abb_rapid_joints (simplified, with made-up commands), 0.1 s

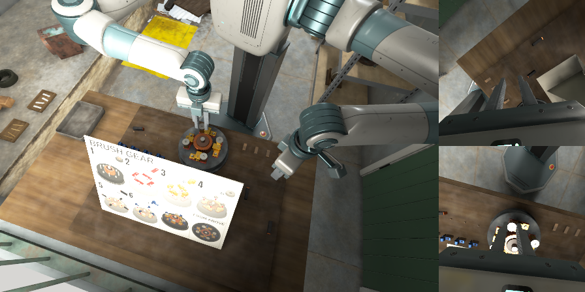R joints 90 7 -95 113 -92 85 81, 441 73 111, 0 0 -100, -42 91 0, 23. L joints 116 71 -117 128 -85 83 -43, 450 381 163, 0 0 -100, 99 -14 0, 33. Torso joints 725. Base. Camera 729 333 746, -37 -23 -90, -58 81 3
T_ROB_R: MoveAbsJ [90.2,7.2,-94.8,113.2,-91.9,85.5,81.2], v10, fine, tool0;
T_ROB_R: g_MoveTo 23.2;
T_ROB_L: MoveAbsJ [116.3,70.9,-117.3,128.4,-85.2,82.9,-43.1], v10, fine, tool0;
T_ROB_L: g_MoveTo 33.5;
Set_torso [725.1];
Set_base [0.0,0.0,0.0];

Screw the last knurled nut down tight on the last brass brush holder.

T_ROB_R: MoveAbsJ [90.0,7.2,-94.5,113.1,-91.9,85.8,115.1], v20, fine, tool0;
T_ROB_R: g_MoveTo 0.0;
T_ROB_L: MoveAbsJ [116.4,70.9,-117.2,128.4,-85.1,83.0,-43.1], v10, fine, tool0;
Set_torso [724.2];
Set_base [0.0,-0.1,0.0];
